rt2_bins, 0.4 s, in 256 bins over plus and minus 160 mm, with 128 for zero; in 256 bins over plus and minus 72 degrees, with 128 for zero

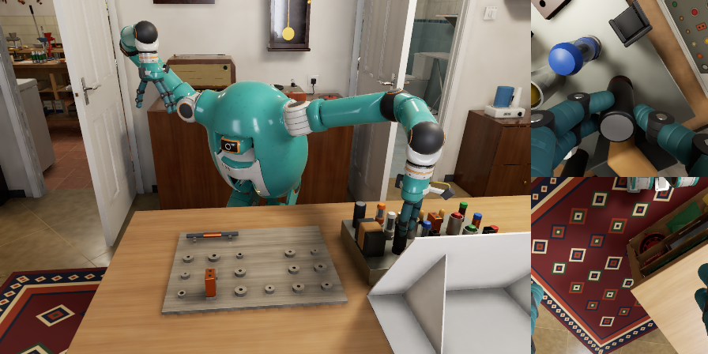R 301 -218 315, 0 0 -100, 0 100 0, 126, tips 0 -75 146, 12 74 147, -12 74 147. L 391 640 129, -5 -4 -100, 99 -9 -5, 20, tips 0 20 145, 12 -12 145, -12 -22 147. Base. Camera 1225 681 610, -81 -41 -41, -46 89 0

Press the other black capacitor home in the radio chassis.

0 128 128 128 128 128 128 0 128 128 128 128 128 128 128 128 128 128 128 123 128 128 128 247 128 128 128 128 128 128 128 128 128 128 128 128
